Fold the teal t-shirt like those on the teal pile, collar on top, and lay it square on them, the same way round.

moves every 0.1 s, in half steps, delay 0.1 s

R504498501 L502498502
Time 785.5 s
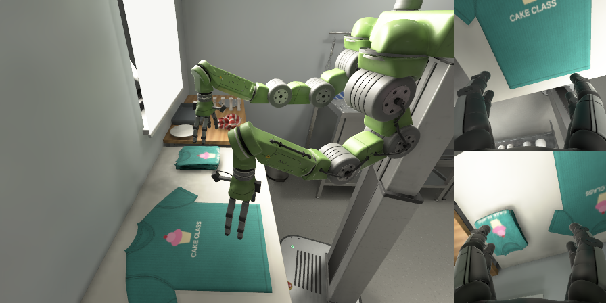C532 R479611465500600500467500406127t518426647i518574647m482574647r482426647e553568472 L512628366500600500533500594126t518574647i518426647m482426647r482574647e582593382

hold
R506500501 L502498502500502500500t500499500i500501500m500501500r500499500
R511500502 L500498502500504500500
R515502501 L498498502500506500500
R521502502500498500500t500503501i500496502m500496502r500504502 L498498502500508500500
R525504501t500507502i500490503m500490503r500510503 L497498505500512502500i500501500m500501500r500499500
R529504500500498500500t500502501i500497501m500497501r500503501 L495498505500514502500t500497501i500504501m500504501r500496501
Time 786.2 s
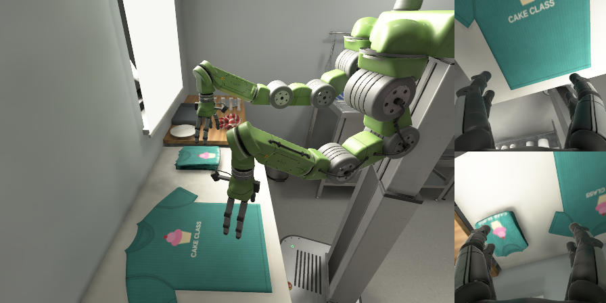C532 R481611465500600500467500406127t518427647i518573647m482573647r482427647e555570472 L511628366501600500537500593126t518573647i518427647m482427647r482573647e582592382

R533506501500498500500t500506502i500490503m500490503r500510503 L493498506500518500500t500493502i500510503m500510503r500490503
R537508500500498500500t500498499i500504499m500504499r500496499 L491498506498520500500t500498501i500502501m500502501r500498501
R541508501500498500500t500505501i500493502m500493502r500507502 L490498508498522500500t500495501i500508502m500508502r500492502
R545510500500496498500t500498498i500505497m500505497r500495497 L490500510500524500500t500501498i500498498m500498498r500502498
R549512502500496498500t500504501i500496501m500496501r500504501 L488500511500528500500t500497500i500505501m500505501r500495501
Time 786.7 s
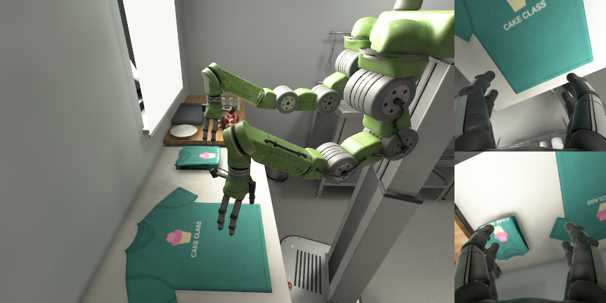C532 R489613464499600500469500405119t518432648i518567649m482567649r482433649e562575472 L509628368500600500552500586119t518568648i518433649m482433649r482567649e580592382

R553512501500496498500t500513501i500483502m500483502r500517502 L486500513500530502500t500488502i500518502m500518502r500482502
R557514500500496500500t500500499i500501498m500501498r500499498 L485498516500532502500t500498500i500501500m500501500r500499500
R559514499500496500500t500498498 L483500518500534500500t500492501i500510501m500510501r500490501
R562516501500496498500t500497498i500508497m500508497r500492497 L481500518500536500500t500504498i500491497m500491497r500509497
R560516501502496498500t500510501i500490502m500490502r500510502 L482500520500538502500t500500499i500498498m500498498r500502498
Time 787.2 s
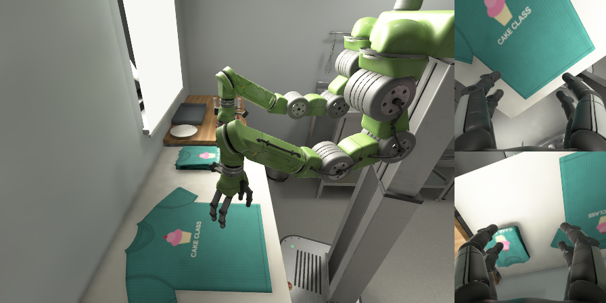C532 R502617464499600500472499404110t518436648i518562649m482562649r482438649e575582472 L504629371501600500573500569103t518561648i518442650m482442650r482558650e576591382

R559518499502494498500t500502499i500501499m500501499r500499499 L482500520500538502500t500491500i500511500m500511500r500489500
R557516498500494498500t500507500i500492501m500492501r500508501 L482502522500538500500t500499499i500496499m500496499r500504499
R557516498t500496499i500505498m500505498r500495498 L480502523500536502500t500500498i500495498m500495498r500505498
R555516498500496498500t500499499i500500498m500500498r500500498 L481502525500538502500t500502499i500495498m500495498r500505498
R555518498502494498500t500501500i500499500m500499500r500501500 L481502525500538502500t500495500i500506500m500506500r500494500e485490505
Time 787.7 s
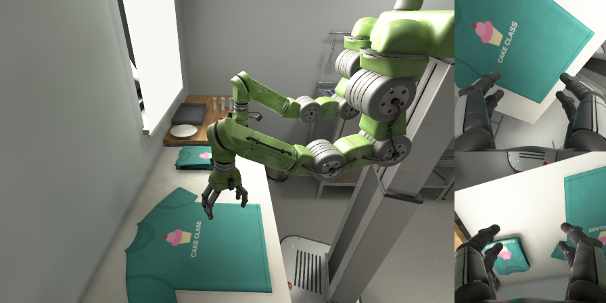C532 R516621463499600500476499403101t518442647i518559648m482559648r482441648e588587473 L499629376501600500591499541101t518558647i518441648m482441648r482559648e572590383

R553516497t500513501i500483501m500483501r500517501 L481502527500536500500t500498500i500500499m500500499r500500499
R551516497500496498500t500502500i500498499m500498499r500502499 L481502527500536500500t500495500i500504500m500504500r500496500
R550518495500494498500i500503499m500503499r500497499 L481502527500538502500t500490500i500512501m500512501r500488501
R548516494500494500500t500502500i500498500m500498500r500502500 L482502529500538502500t500501500i500502500m500502500r500499500
R546516494500496500500t500499499i500500499m500500499r500500499 L482502529500536502500t500501500i500504500m500504500r500496500
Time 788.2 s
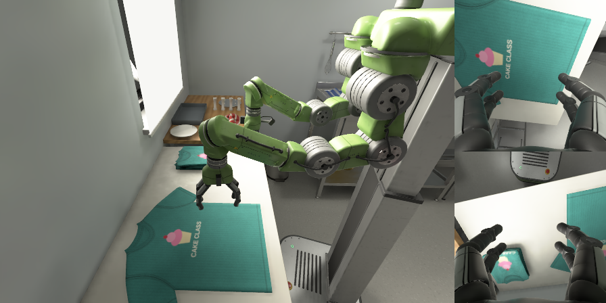C532 R530625462500600500482500402097t518444647i518556647m482556647r482444647e603592474 L493630383500600500600500505085t518550647i518449648m482449648r482551648e567588385

R544516495500496498500t500503500i500494500m500494500r500506500 L482502529500536502500t500495500i500511499m500511499r500489499
R541516493500496498500t500512499i500483499m500483499r500517499 L480502529500538502500t500500499i500500499m500500499r500500499
R541516491500496500500t500503500i500497500m500497500r500503500 L480504531500538500500t500496500i500505500m500505500r500495500
R539516492500496500500t500510500i500488500m500488500r500512500 L481506535500538500500t500501500i500496500m500496500r500503500
R537516492500496498500t500498500i500505500m500505500r500495500 L484504538500538502500t500501500i500500499m500500499
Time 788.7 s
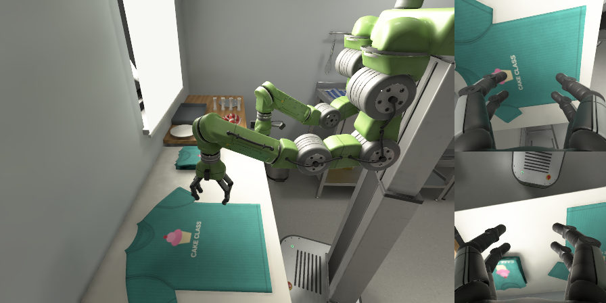C532 R540629460499600500485500401074t518454647i518543647m482543647r482457647e611595475 L488632390500600500597500475081t518550646i518453647m482453647r482548647e562587387

R537516490500496498500i500504499m500504499r500496499 L484506540500538502500t500500499i500501500m500501500r500500499
R537514490t500498499i500504499m500504499r500496499 L483506545500538502500t500495500i500508500m500508500r500493500
R537514490500496500500 L484508549500538500500t500496500i500502500m500502500r500498500
R537516490t500501500 L485508552500538500500t500493501i500508500m500508500r500492500
R535516490500496500500t500502500i500497500m500497500r500503500 L485510554500538502500t500486499i500517498m500517498r500482498
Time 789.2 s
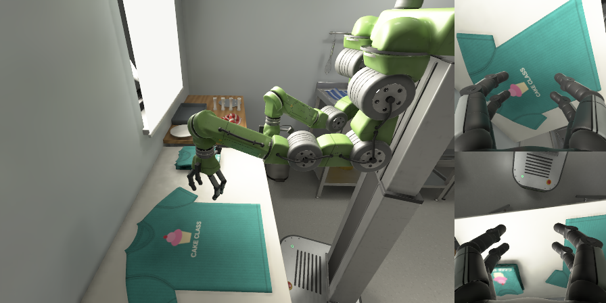C532 R549633458499600500488500401078t518453646i518547647m482547647r482453646e619598476 L483634401500600500583500444073t518546647i518457647m482457647r482544647e558586391

R533516493t500507500i500491500m500491500r500509500 L486510556500536502500t500501500i500501500m500501500r500499500
R531514493500496498500t500503500i500497500m500497500r500503500 L486510558500536502500t500493499i500508499m500508499r500492499
R531516491t500506500i500491500m500491500r500509500 L487510562502538500500t500499500i500496500m500496500r500503500e481488525
R531514491500498500500t500513499i500482498m500482498r500518498 L487512564502538500500t500498500i500497500m500497500r500503500
R531516491500498500500t500503500i500496500m500496500r500504500 L488512566500538502500t500499501i500497501m500497501r500503501
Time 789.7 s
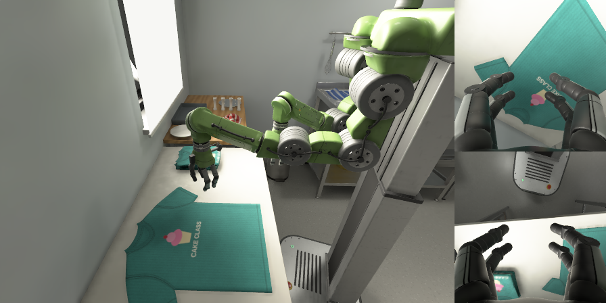C532 R557637456500600500491500400067t518458646i518541646m482541646r482459646e626602478 L479637416501600500560499420055t518537646i518466646m482466646r482534646e552585397

R529514492500496500500t500509499i500489498m500489498r500511498 L488514568500538502500
R527514492t500500501i500504501m500504501r500496501 L488512568500536502500t500499500
R525512493500496500500t500499501i500504501m500504501r500496501 L489512564502534502500t500498499i500503499m500503499r500497499
R521512493t500499501i500504501m500504501r500496501 L490512559502532502500t500494499i500509499m500509499r500491499
R519512494t500499500i500502500m500502500r500498500 L492510555502528502500t500499500i500502500m500502500r500498500
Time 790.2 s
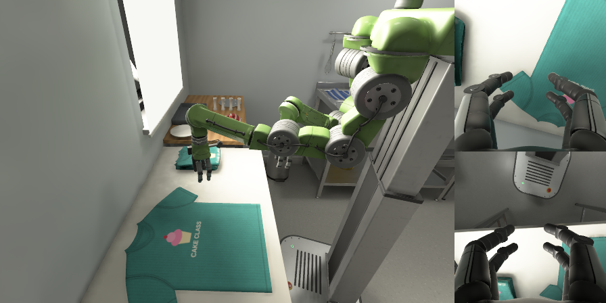C532 R564641453499600500493500400050t518466647i518532646m482532646r482468646e631605480 L475641433501600499530499405057t518536647i518463647m482463647r482537647e547583405

R517510494500498498500t500501500i500499500m500499500r500501500 L493508553500526502500t500493499i500509499m500509499r500491499
R516510497 L494508546500524502500t500500501i500499500m500499500r500501500
R513508495500498500500 L495508542500522502500
R511506495t500503500i500496500m500496500r500504500 L495506536500518500500t500502501i500497501m500497501r500503501
R509504496500498500500t500501500i500499500m500499500r500501500 L497504531502514500500r500501501
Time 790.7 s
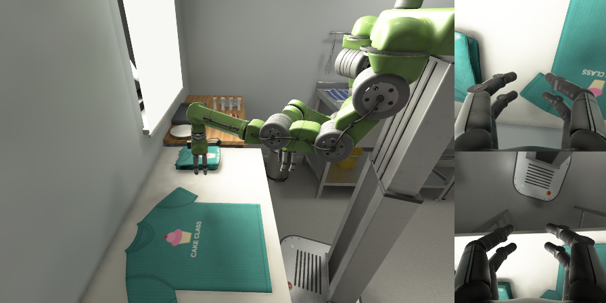C532 R567644452500600500495500400051t518466647i518533647m482533647r482467647e634607481 L473644446500600499508499400047t518532647i518469646m482469646r482531646e542581412

R510504498t500503499i500496499m500496499r500504499 L497502525502512502500
R508504498t500501500i500501500m500501500r500499500 L498502519500510502500t500499500i500501500m500501500r500499500
R505502497t500499500 L499502515500508502500
R503500497t500499500 L500500508
L501500504
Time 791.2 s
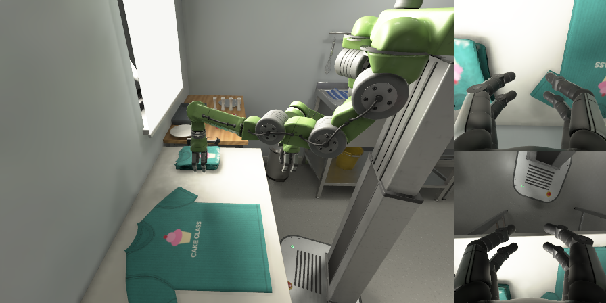C532 R569645452500600500496500400047t518469647i518531646m482531646r482469646e635608482 L472645452500600500497500400048t518532647i518468647m482468647r482532647e540579416

R502500500
hold
hold
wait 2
R504498499 L503498497
hold
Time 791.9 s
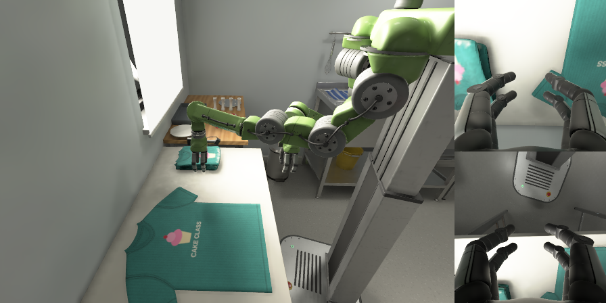C532 R569645452500600500496500400048t518468646i518532647m482532647r482468647e635608482 L471645453500600500497500400048t518532647i518468647m482468647r482532647e540579416

hold
hold
L504498499 B500501500
B503507500
R502500498 B508518500
B514531499
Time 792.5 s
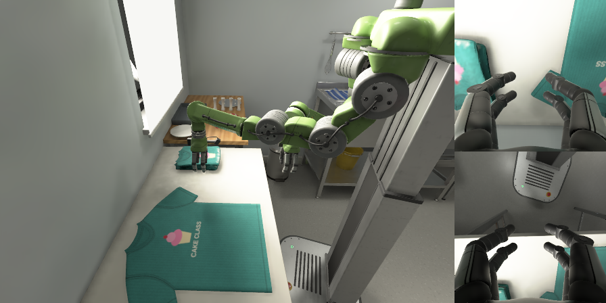C532 R569645451500600500496500400048t518468646i518532647m482532647r482468647e635608481 L471645452499600500497500400048t518532647i518468647m482468647r482532647e539580415

B518543499
B522552499
B525558500
B526561500
L504496501500502500500 B526561499
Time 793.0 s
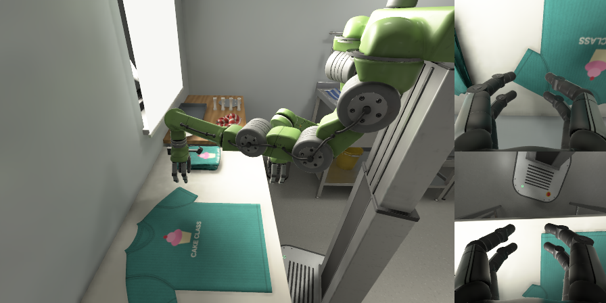C532 R547645428500600500496500400048t518468646i518532647m482532647r482468647e614608458 L450645429500600500497500400048t518532647i518468647m482468647r482532647e518579392

L505496503 B525558499
B522552499
B519545500
B515535499
B510522500
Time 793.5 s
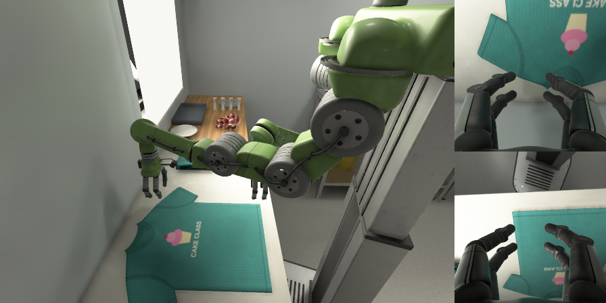C532 R529645407500600501495501400048t518468646i518532647m482532647r482468647e595608438 L431645409500600500495500400048t518532647i518468647m482468647r482532647e500579372

B504509500
hold
hold
hold
hold
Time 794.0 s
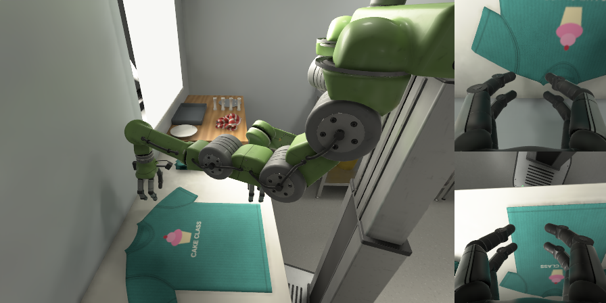C532 R528645407500600500495500400048t518468646i518532647m482532647r482468647e594608437 L431644409500600500495500400048t518532647i518468647m482468647r482532647e498579371

hold
hold
hold
hold
hold
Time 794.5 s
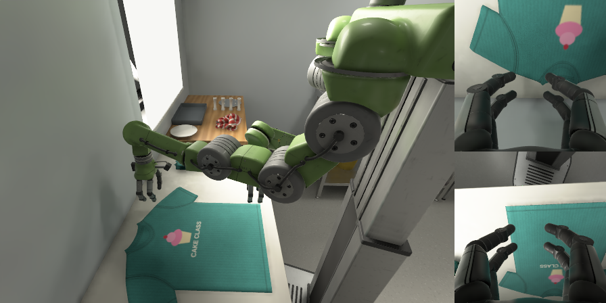C532 R527645406500600500495500400048t518468646i518532647m482532647r482468647e593608436 L429645408500600500495500400048t518532647i518468647m482468647r482532647e498579371

R504504499 L502502500
R503512497 L502510498
R505522493e505506503 L499522494
R506532490e507510505 L499534494e498504498
R510544490e505506503 L498544492e494514499
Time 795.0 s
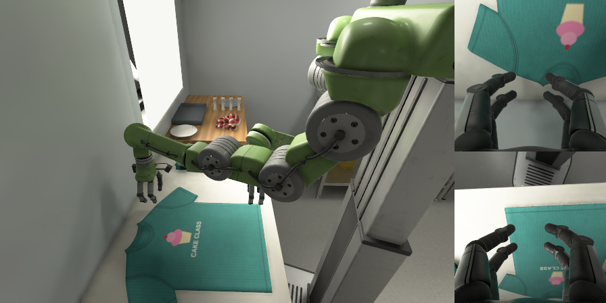C532 R528648406500600500495500400048t518468646i518532647m482532647r482468647e594609437 L429648407500600500495500400048t518532647i518468647m482468647r482532647e497580371

R510552490 L499550494500498500500
R512554489498498500500 L496552493
R510550490 L499550494
R507548492 L499548494
R505544495 L501544496500498502500
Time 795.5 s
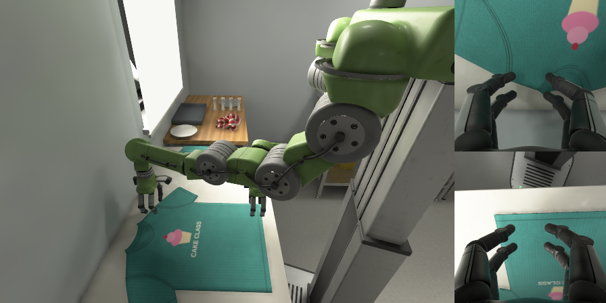C532 R530661403501600500496500400048t518468646i518532647m482532647r482468647e596613438 L428661406500600500496500400048t518532647i518468647m482468647r482532647e496584371

R503540497 L500538498
R504534499498498502500 L502534500
R504530499 L502530500
R502526500 L504526499
R502520500500500500500 L502518500
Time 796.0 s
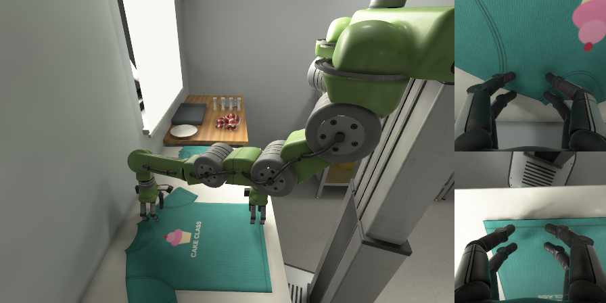C532 R530672403500600500497500400048t518468646i518532647m482532647r482468647e598616440 L428672406500600500497500400048t518532647i518468647m482468647r482532647e494587371

R502514500 L502512498
R502510500 L502508498
L502504500
hold
Lt500500499
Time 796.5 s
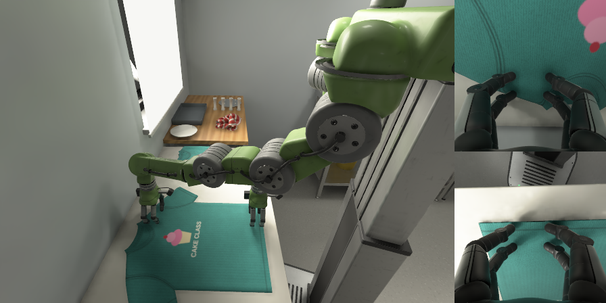C532 R530674403500600500497500400048t518468646i518532646m482532646r482468646e598617440 L428674406500600500497500400047t518532647i518468647m482468647r482532647e493587372

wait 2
Rt500502500i500498500m500498500r500503500 Lt500498500i500502500m500502500r500498500
Rt500504500i500493499m500493499r500507499 Lt500494499i500509498m500509498r500490498
Rt500512498i500482496m500482496r500518496 Lt500487497i500520495m500520495r500480495
Rt500520494i500472491m500472491r500528491 Lt500482495i500526492m500526492r500473492
R502502500t500517495r500523493 Li500519494m500519494r500481494
Rt500509499i500490498m500489498r500511498 Lt500494500i500507499m500507499r500493499
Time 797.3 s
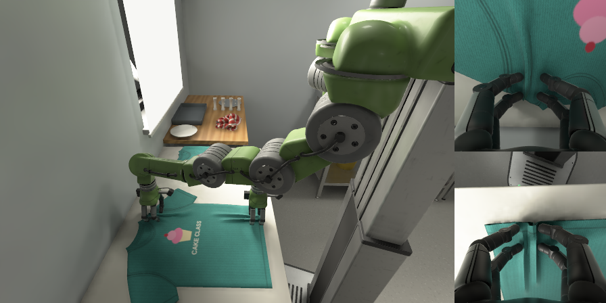C532 R530674403500600500497500400021t518480644i518516643m482516643r482483643e598617439 L428674406500600500497500400018t518520644i518485642m482485643r482515643e493587372

Rt500501502i500501503m500500502r500500502 Lt500500502i500498503m500498503r500502503
Rt500498503i500505504m500502503r500498503 Lt500502503i500494504m500496503r500504503
Rt500497502i500505503m500503502r500497502 Lt500502502i500495503m500496503r500504503
Rt500494502i500509503m500507503r500493503 Lt500505502i500492503m500492503r500508503
Rt500490502i500513503m500512503r500488503 Lt500509502i500488503m500488503r500512503
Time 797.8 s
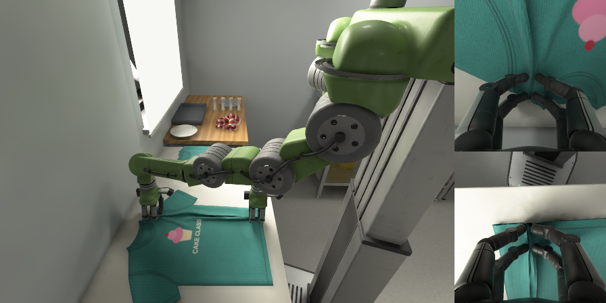C532 R530674403500600500497500400008t518486644i518510643m482510643r482489643e598617440 L428674406500600500497500400010t518515645i518489643m482489644r482511644e493587372

Rt500490502i500513503m500513503r500487503 Lt500509501i500488502m500488502r500512502
Rt500491502i500511502m500511502r500489502 Lt500507501r500509501
Rt500493501i500509502m500509501r500491501 Lt500505501i500495501r500507501
Ri500507501m500507501r500493501 Li500496501
Lr500504501
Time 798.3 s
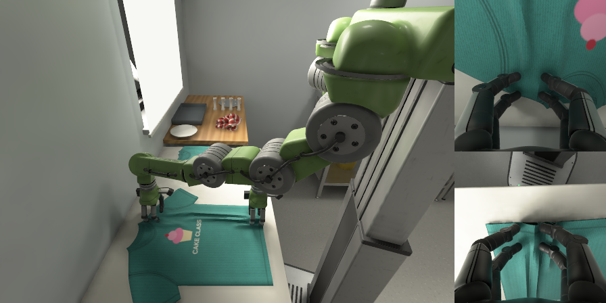C532 R530674402500600500497500400033t518476647i518524646m482524646r482476646e598617439 L428674406500600500497500400032t518525646i518477646m482476646r482524646e493587372

Rt500503499i500496499m500496499r500504499 Lt500498499i500503499m500503499r500497499
Rt500514496i500480494m500480494r500520494 Lt500490497i500514496m500514496r500486496
Rt500524491i500466486m500466486r500534486 Lt500483495i500523492m500523492r500476492
Rt500527488i500463481m500463481r500537481 Lt500482493i500524490m500524490r500475490
Rt500515494i500480491m500480491r500520491 Lt500490497i500513495m500513495r500486495
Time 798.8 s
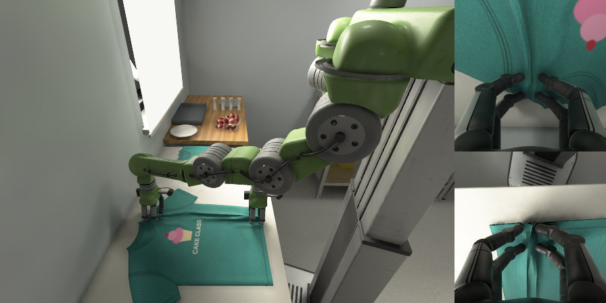C532 R530674403500600500497500400008t518486643i518510642m482510642r482490642e598617439 L428674406500600500497500400013t518517644i518487643m482487643r482514643e493587372

Rt500509498i500488496m500485495r500515495 Lt500496500i500504500m500506499r500494499
Rt500505500i500494499m500491498r500509498 Lt500499501i500500502m500502501r500498501
Rt500492505i500513506m500510505r500489505 Lt500508504i500487506m500489505r500511505
Rt500490504i500515506m500512505r500488505 Lt500509504i500485506m500487505r500512505
Rt500493504i500513506m500510505r500490505 Lt500507503i500490505m500492504r500508504
Ri500508504m500507503r500494503 Lt500498499i500504499m500504499r500497499
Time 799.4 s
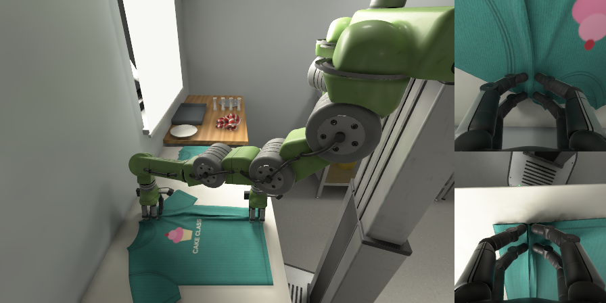C532 R530674403500600500497500400017t518484646i518516646m482516646r482484646e598617439 L428674406500600500497500400018t518518647i518483646m482483646r482516646e493587372

Rt500502499i500497499m500497499r500503499 Lt500491497i500514496m500514496r500488496
Rt500508497i500488496m500488496r500512496 Lt500487495i500519492m500518492r500483493
Ri500489496r500511496 Lt500491497i500513495m500513495r500488495
Rt500504499i500494498m500494498r500506498 Lt500497499i500505498m500506498r500494498
Ri500499500m500499500r500501500 Lt500499501i500501500m500503500r500497500
